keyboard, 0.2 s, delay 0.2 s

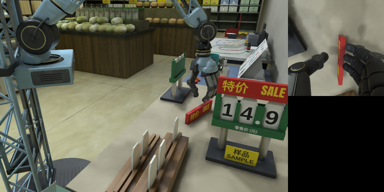R 270 380 886, 6 100 -7, 68 -9 -72, 39, tips 0 -32 176, 30 31 178, 0 30 178, -30 31 178. Camera 466, 0 40 92, 100 0 0

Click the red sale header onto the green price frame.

> r4 s15 q1
